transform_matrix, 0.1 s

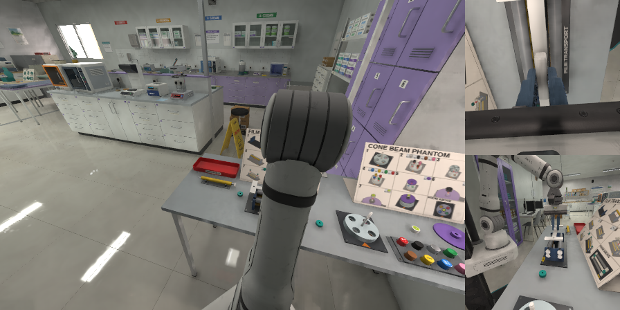R 333 -313 133, 0 0 -100, -68 73 0, 13. Base. Camera 0 105 638, 72 -42 -55, -51 -86 0
matrix: -0.730 -0.684 0.000 0.333 -0.684 0.730 -0.003 -0.313 0.002 -0.002 -1.000 0.133; gripper: 0.013
base: 0.000 0.000 0.000

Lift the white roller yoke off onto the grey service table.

matrix: -0.729 -0.684 0.000 0.359 -0.684 0.729 -0.001 -0.276 0.001 -0.001 -1.000 0.145; gripper: 0.007
